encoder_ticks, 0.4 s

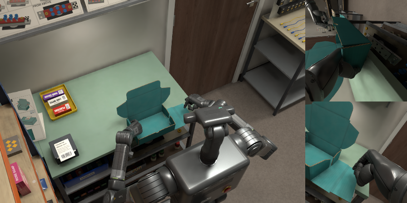R joints 0 41 -6 116 44 -41 16, 468 -242 937, 36 36 -86, 90 12 42, 0, tips 21 44 80, 17 48 124, 6 44 75, -10 40 66, -22 39 60. L joints 21 24 -31 104 41 -57 -76, 505 91 884, 72 5 -69, 3 99 11, 3, tips 16 -38 124, 22 -57 125, 5 -56 124, -12 -54 121, -27 -55 109. Torso joints 358. Base. Camera -396 459 2360, 54 -30 -78, -47 -88 2
2047,2511,1981,3372,2552,1577,2226,0,21,44,80,17,48,124,6,44,75,-10,40,66,-22,39,60,2285,2318,1698,3233,2511,1401,1184,3,16,-38,124,22,-57,125,5,-56,124,-12,-54,121,-27,-55,109,358,0,0,2048

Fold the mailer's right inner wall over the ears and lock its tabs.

1952,2452,2076,3372,2567,1605,2328,0,21,44,80,17,48,124,6,44,75,-10,40,66,-23,39,60,2281,2318,1696,3226,2511,1407,1180,0,21,-77,101,19,-33,113,4,-49,120,-11,-47,118,-27,-55,109,358,0,0,2048
